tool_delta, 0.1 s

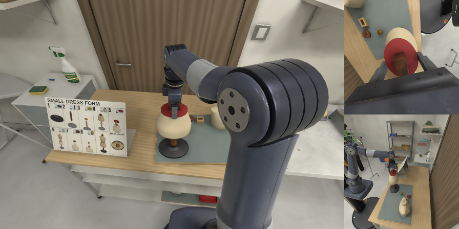R 9 439 459, -1 100 0, 0 0 -100, 82. Base. Head 5 46. Camera 1555, 0 72 69, 100 0 0

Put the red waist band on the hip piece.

R500500501500500500518 E500500
